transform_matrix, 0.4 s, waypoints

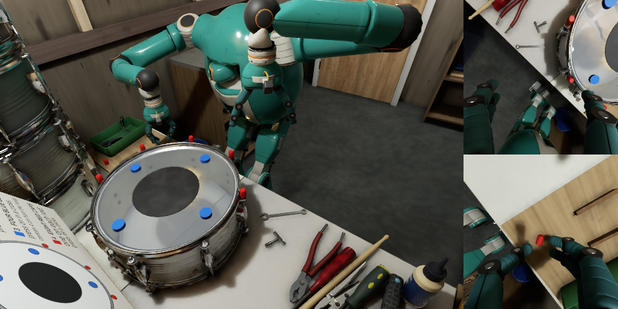R 425 -86 814, 2 -2 -100, 90 -43 3, 26, tips 0 -22 146, 12 21 146, -12 21 147. L 374 347 1027, 1 1 -100, 68 -73 0, 126, tips 0 75 146, 12 -74 146, -12 -74 146. Base. Camera 825 676 1378, -55 -54 -64, -66 75 -7
right matrix: 0.429 0.903 0.025 0.425 0.903 -0.428 -0.018 -0.086 -0.006 0.030 -1.000 0.814; gripper: 0.026; thumb: 0.000 -0.022 0.146; index: 0.012 0.021 0.146; middle: -0.012 0.021 0.147
left matrix: 0.731 0.682 0.011 0.374 0.682 -0.731 0.014 0.347 0.017 -0.003 -1.000 1.027; gripper: 0.126; thumb: 0.000 0.075 0.146; index: 0.012 -0.074 0.146; middle: -0.012 -0.074 0.146
base: 0.000 0.000 0.000

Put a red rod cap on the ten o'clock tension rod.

right matrix: 0.387 0.922 0.027 0.428 0.922 -0.386 -0.017 -0.084 -0.005 0.031 -0.999 0.776; middle: -0.012 0.022 0.147
left matrix: 0.731 0.683 0.011 0.374 0.683 -0.731 0.013 0.346 0.017 -0.002 -1.000 1.028
